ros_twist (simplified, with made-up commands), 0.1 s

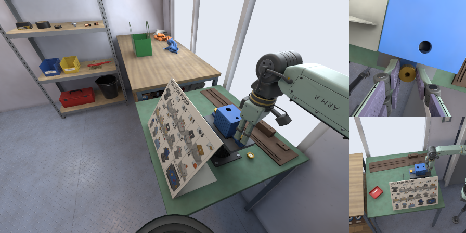R 573 -245 198, 0 0 -100, 61 -79 0, 24. Base. Head 0 42. Camera 240 0 586, 74 0 -67, 0 -100 0

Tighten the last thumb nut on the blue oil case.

twist: {linear: {x: 0.000, y: 0.004, z: 0.000}, angular: {x: 0.00, y: 0.00, z: -0.05}}
gripper: {position: 0.034}
cmd_vel: {linear: {x: 0.000, y: 0.000}, angular: {z: 0.00}}
head: {pan: 0.00, tilt: 0.00}
